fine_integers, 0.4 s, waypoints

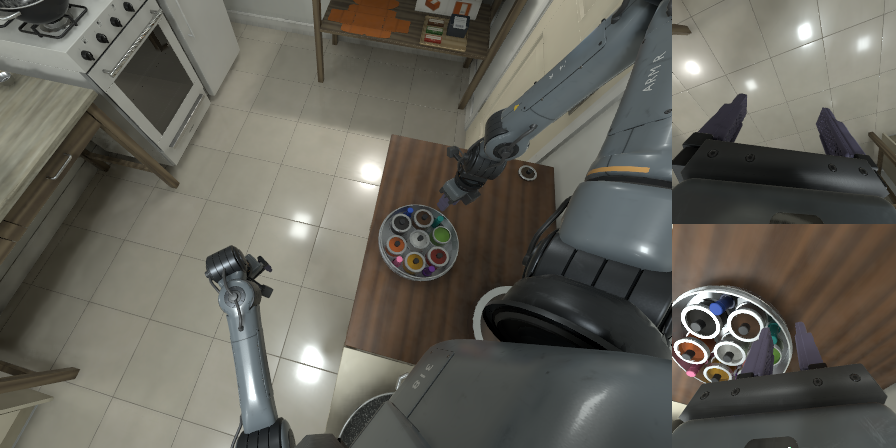R 201 -514 98, 0 0 -100, -31 -95 0, 32. L 462 33 15, 0 0 -100, 0 100 0, 94. Base. Camera 199 -40 805, 25 -26 -93, -72 -69 0
20053,-51415,9792,-30996,4923,-34,3155,46179,3293,1464,-1,-31413,18,9400,0,0,0

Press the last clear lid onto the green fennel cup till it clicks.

14210,-66685,9804,-29935,9492,31,3155,46179,3321,1431,0,-31415,0,9400,5,2,3
